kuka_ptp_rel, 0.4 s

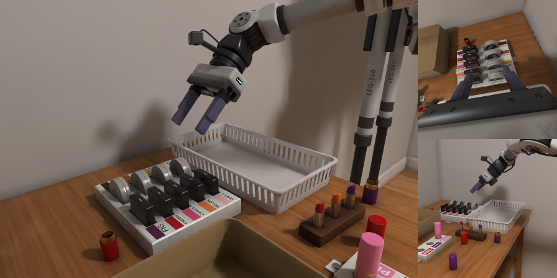R joints -17 109 105 97 -61 -62 95, 858 -286 140, 70 -11 -70, -15 -99 1, 66. Torso joints 574. Camera 1246 111 316, -69 -63 -36, -66 75 -3

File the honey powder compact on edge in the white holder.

PTP_REL {A1 -0.11, A2 0.01, A3 0.00, A4 0.38, A5 0.18, A6 -0.10, A7 -0.30}
